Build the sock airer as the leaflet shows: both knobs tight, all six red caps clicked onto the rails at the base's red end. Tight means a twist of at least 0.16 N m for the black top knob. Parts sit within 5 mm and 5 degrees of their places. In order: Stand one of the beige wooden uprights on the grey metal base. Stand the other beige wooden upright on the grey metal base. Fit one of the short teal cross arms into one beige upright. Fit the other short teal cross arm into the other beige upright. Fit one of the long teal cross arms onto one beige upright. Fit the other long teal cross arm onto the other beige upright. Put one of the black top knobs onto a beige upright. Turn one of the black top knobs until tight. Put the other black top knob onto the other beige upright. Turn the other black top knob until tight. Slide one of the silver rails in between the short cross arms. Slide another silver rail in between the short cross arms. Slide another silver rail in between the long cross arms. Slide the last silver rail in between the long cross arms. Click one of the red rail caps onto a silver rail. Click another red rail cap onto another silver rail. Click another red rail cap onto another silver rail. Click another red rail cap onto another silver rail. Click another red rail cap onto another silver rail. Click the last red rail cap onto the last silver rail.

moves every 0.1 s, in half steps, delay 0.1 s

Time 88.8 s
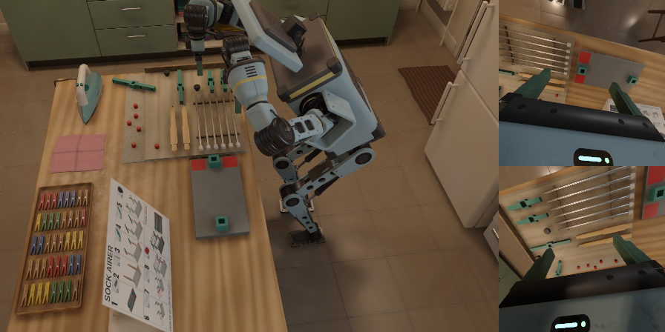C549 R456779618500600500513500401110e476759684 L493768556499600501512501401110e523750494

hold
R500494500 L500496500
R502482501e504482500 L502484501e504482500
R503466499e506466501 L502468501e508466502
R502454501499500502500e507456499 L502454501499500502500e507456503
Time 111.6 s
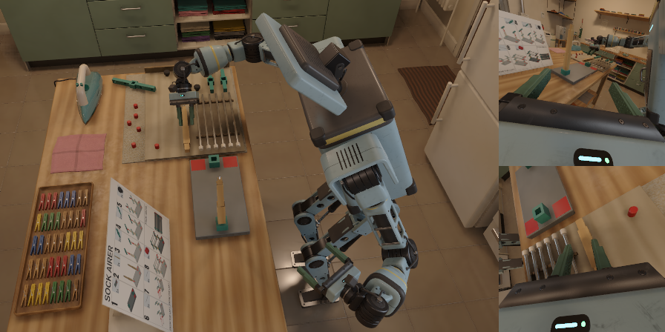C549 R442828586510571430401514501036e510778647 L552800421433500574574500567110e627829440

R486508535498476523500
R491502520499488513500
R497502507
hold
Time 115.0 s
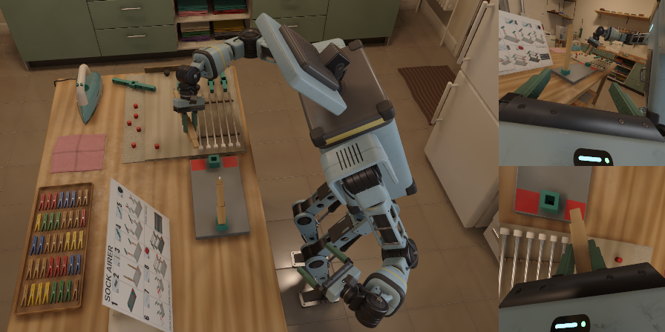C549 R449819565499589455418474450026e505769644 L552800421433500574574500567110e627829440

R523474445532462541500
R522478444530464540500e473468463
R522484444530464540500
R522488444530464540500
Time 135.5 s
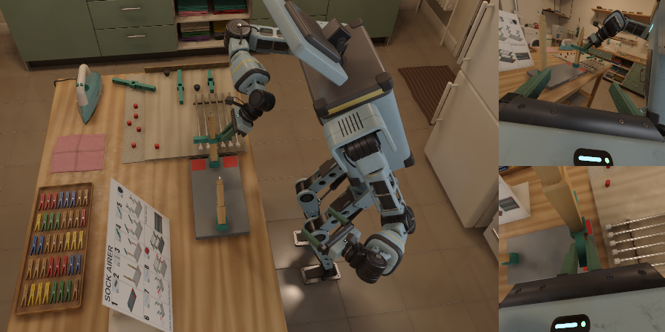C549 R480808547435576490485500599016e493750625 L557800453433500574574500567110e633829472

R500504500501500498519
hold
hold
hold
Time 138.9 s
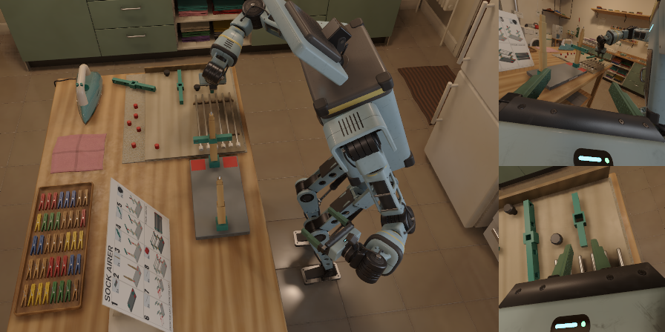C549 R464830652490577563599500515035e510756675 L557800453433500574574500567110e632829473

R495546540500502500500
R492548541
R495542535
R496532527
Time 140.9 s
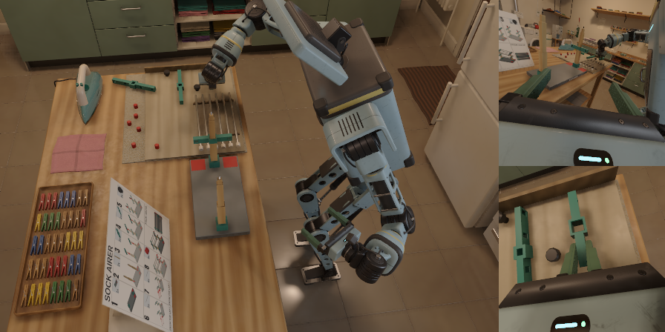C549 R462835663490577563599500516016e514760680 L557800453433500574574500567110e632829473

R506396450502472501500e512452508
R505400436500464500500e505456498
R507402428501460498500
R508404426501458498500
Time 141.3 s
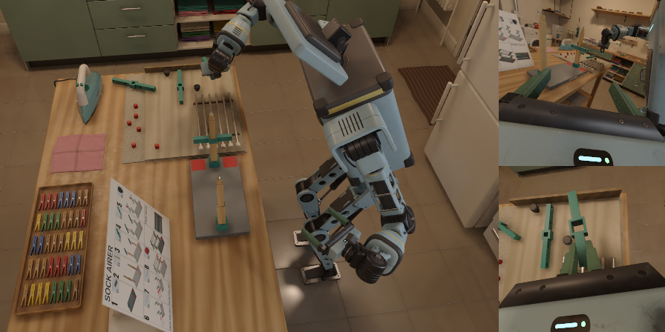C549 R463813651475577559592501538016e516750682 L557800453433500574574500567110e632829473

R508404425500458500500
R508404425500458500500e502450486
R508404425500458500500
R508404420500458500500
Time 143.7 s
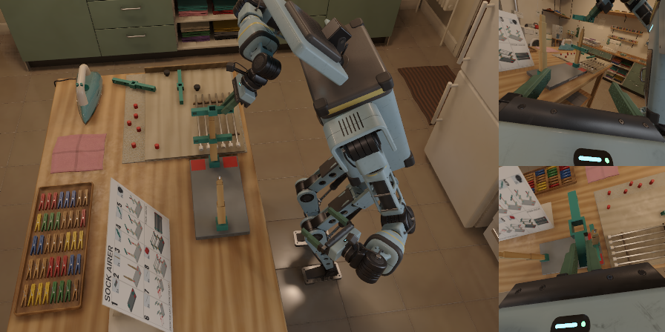C549 R483766539437577491485500599016e504717621 L557800453433500574574500567110e632829473

hold
B500503500
B500508500
R499500497 B500514500
B500519500
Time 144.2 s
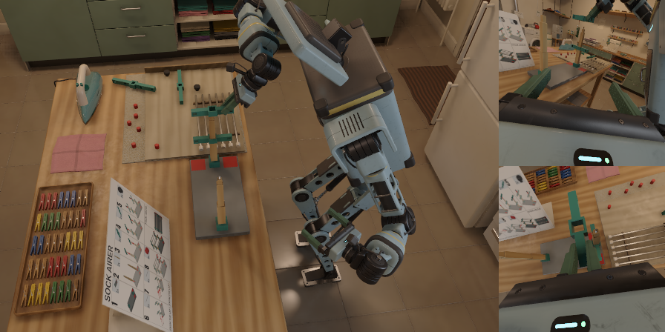C549 R483766538437577490485500599016e504717619 L557800451433500574574500567110e633829471

B500524500
B499527500
B499531500
B500533499
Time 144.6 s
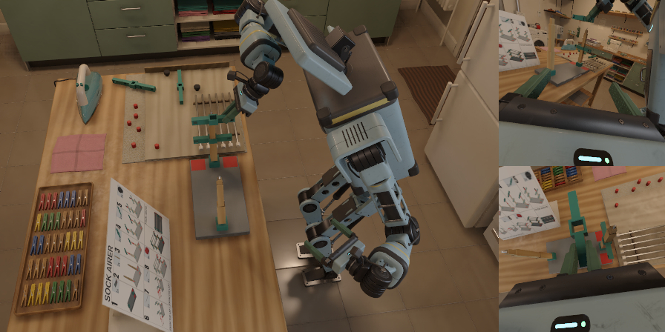C549 R484766527437577491485500599016e506717610 L559800441433500574574500567110e634829462

R501500498 B500535499
B500536500
B499537500
B499536500
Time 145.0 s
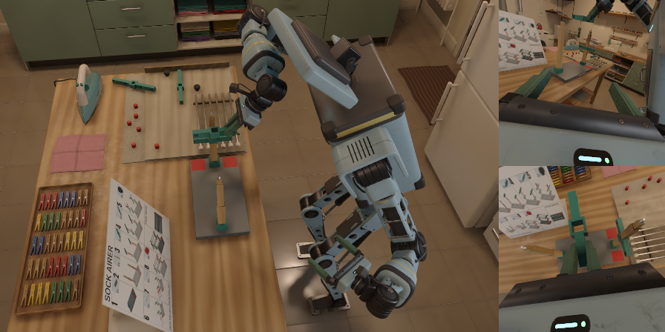C549 R486766512437577491486500599016e508717595 L561800425433500574574500567110e636829447

B499534500
B500531500
B500528500
B500523500
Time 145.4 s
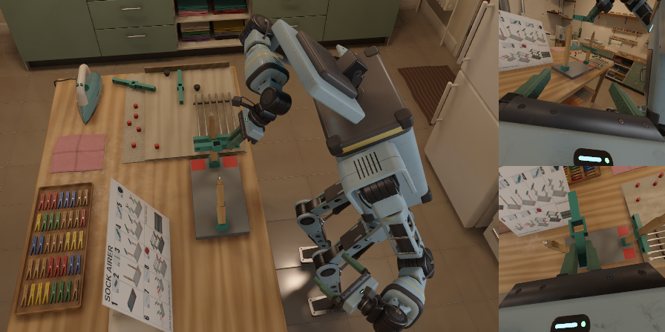C549 R488766497436577491486500599016e510717580 L563800411433500574574500567110e638829432

B500519500
B500514499
B500509499
hold
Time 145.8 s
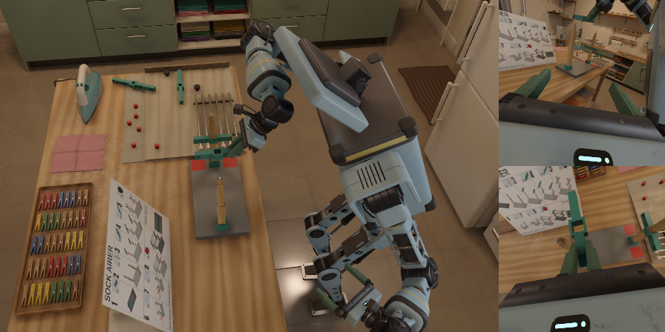C549 R489766490436577491486500599016e511717572 L564800403433500574574500567110e639829423

hold
hold
hold
hold
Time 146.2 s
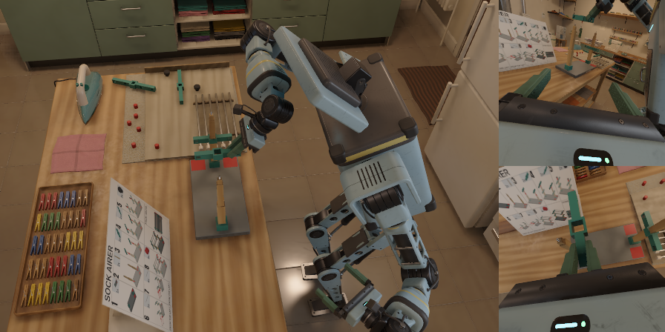C549 R489766490436577491486500599016e511717571 L564800404433500574574500567110e639829423

hold
hold
hold
R504500473
R505502445500498500500
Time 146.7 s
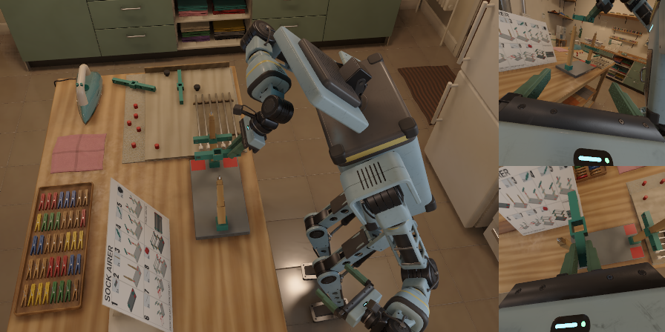C549 R489766490437577491486500599016e511717571 L564800403433500574574500567110e639829423

R508510431502498501500
R508518435501498503500
R505536460499498502500
R502548486
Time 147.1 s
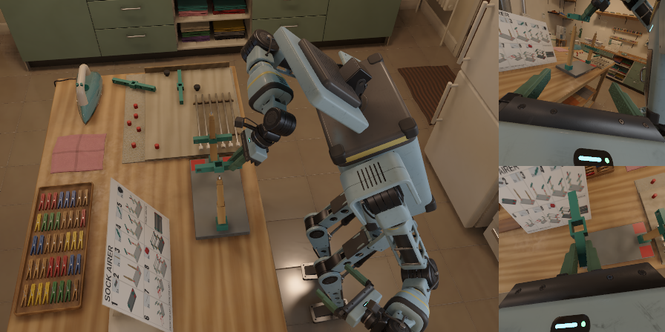C549 R491768477436577491485499599016e512719558 L564800403433500574574500567110e639829423

R500552500
R500544500
R500526500
hold
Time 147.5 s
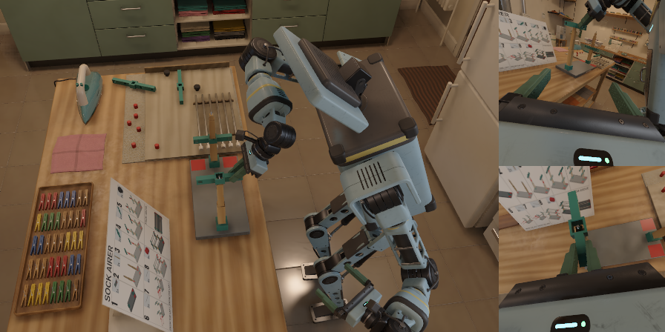C549 R491778475436576490484500599016e510724556 L564800403433500574574500567110e639829423

hold
hold
R500502500
R500506500
R500508500
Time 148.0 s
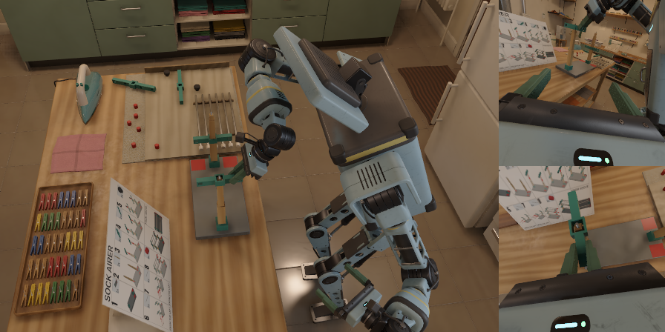C549 R491780475436576490484500599016e510724556 L564800403433500574574500567110e639829423

R500508500
R500510500e502498496
R500510500
R500506500
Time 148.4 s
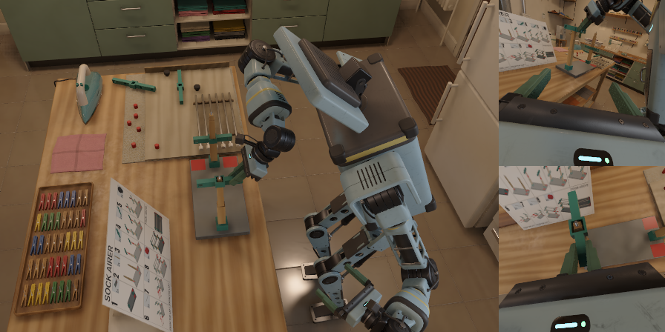C549 R491782475436576490484500599016e510725555 L564800403433500574574500567110e639829423

hold
hold
hold
R500522500
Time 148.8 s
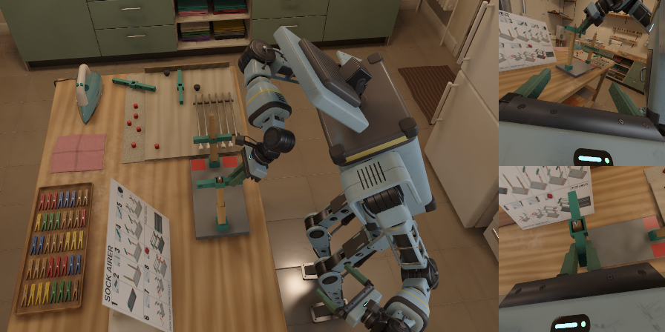C549 R491782475436576490484500599016e510725555 L564800403433500574574500567110e639828423

R500548500
R500564500
R500568500
R500570500
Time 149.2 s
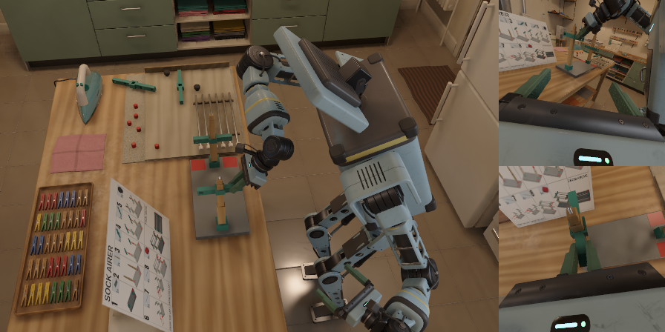C549 R491793475436576490484500599016e508729554 L564800403433500574574500567110e639828423

R500568500e493530486
R500560500
R502544501
R502524501
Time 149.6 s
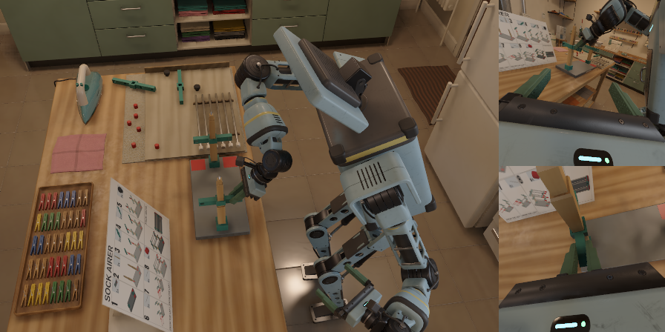C549 R491806475436576490484500599016e506736551 L564800403433500574574500567110e639829423

R500508500
hold
hold
R500500500500500500500
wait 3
R498500499500500500519
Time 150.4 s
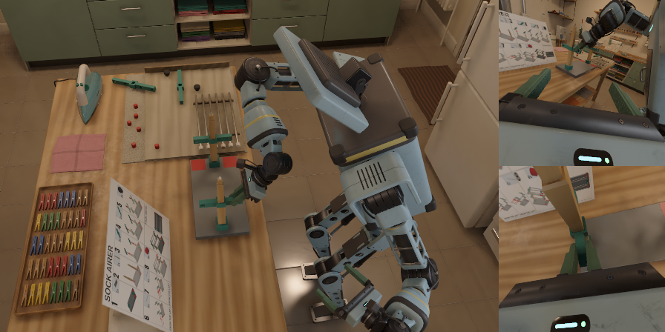C549 R491808475436576490484500599016e506738550 L564800403433500574574500567110e639829423

hold
R500500500
hold
R502498501
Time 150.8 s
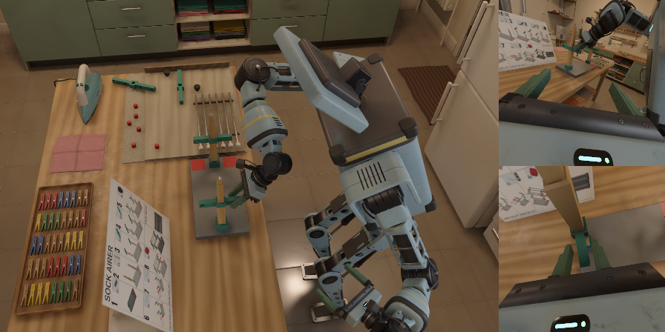C549 R491808475436576490484500599035e506738550 L564800403433500574574500567110e639829423

R514484502501500498500
R529466509
R530456540500508500500
R519458579500520500500
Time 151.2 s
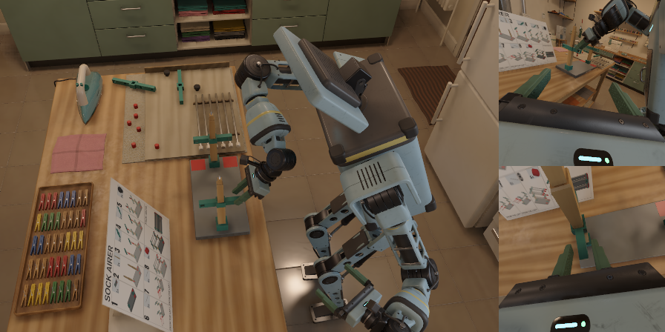C549 R495803477436576490485500599035e507735551 L564800403433500574574500567110e639829423

R503468607500528500500e497468569
R489478623500532500500e497472582
R484484629501534498500e498482590
R483484631501536498500e502484596
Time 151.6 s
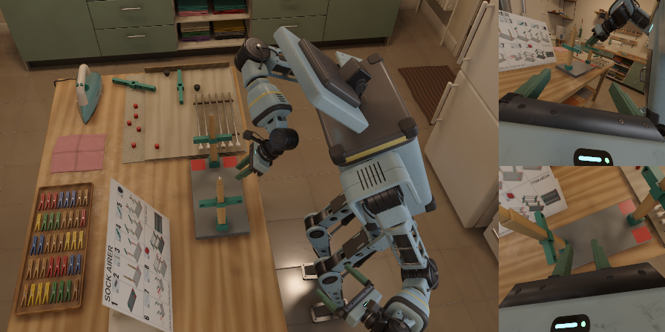C549 R495797500435576503505500600035e506729565 L564800403433500574574500567110e639829423

R483486631500536500500e508488596
R485486632502536501500e513492601
R486486630503534499500e519496601
R486484630501534498500e528498606
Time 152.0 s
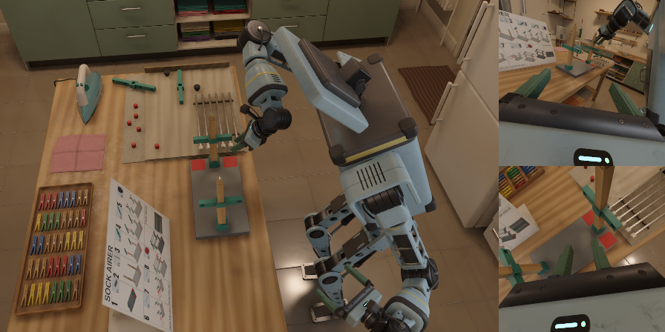C549 R492793528438576520530500595035e507727586 L564800403433500574574500567110e639829423

R485488632500536500500e535502606
R486492630500536500500e540510604
R486498630500534500500e546518601
R486504630503534499500e550524598
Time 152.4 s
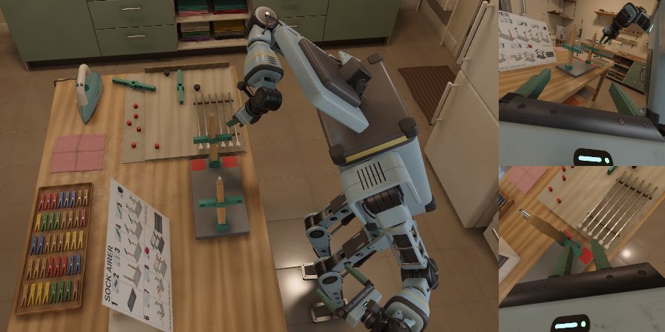C549 R488791556446577534553500585035e515727609 L564800403433500574574500567110e639829423

R487510628503534499500e552532592
R488516627500534500500e556538583
R488522627500534500500e559542578
R487528624502534501500e557544568
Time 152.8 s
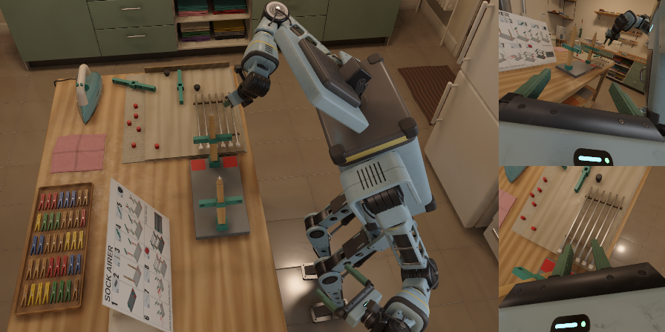C549 R486794584456577547573500568035e527734630 L564800403433500574574500567110e639829423

R488534622502534501500e555546558
R489540618500532500500e555544552
R489544618500532500500e552540544
R488548616502532501500
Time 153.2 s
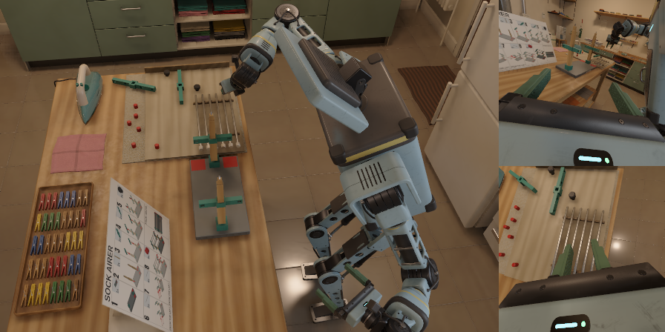C549 R483801610469577556587500548035e539744643 L564800403433500574574500567110e639829423

R488550616502530501500
R488552616500530500500
R488550616500530500500
R489548614502530501500e517532510 Le502500501
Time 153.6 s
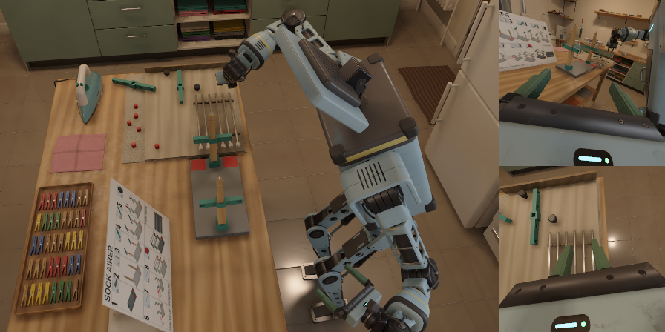C549 R481812635483577562596499527035e548752649 L564800403433500574574500567110e639829423

R488548616502532501500
R487550613499532502500
R487546609501528503500
R489544601502526501500
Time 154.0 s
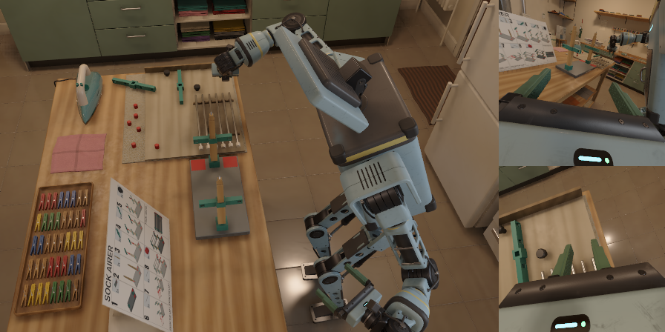C549 R479823660498577564600500503035e549757651 L564800403433500574574500567110e639828423

R490534579500522500500
R490524555499516502500
R494512528
hold
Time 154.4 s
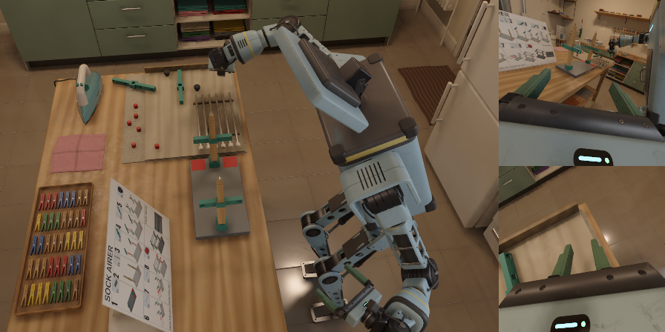C549 R477830676508577564599500488035e545759649 L564800403433500574574500567110e639828423

hold
R498500499
hold
B501498508
B505495523
